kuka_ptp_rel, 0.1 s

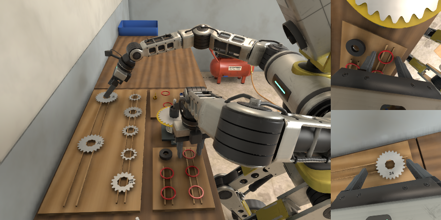R joints 99 33 -112 56 95 -44 20, 705 -277 69, 60 7 -80, 10 -100 -2, 110. L joints 111 24 -114 114 102 -68 9, 363 59 29, 0 0 -100, -97 -25 0, 55. Torso joints 294. Base. Camera 428 584 554, 2 -82 -57, -100 -4 1

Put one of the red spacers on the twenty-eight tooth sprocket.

L: GRIP(30.8)
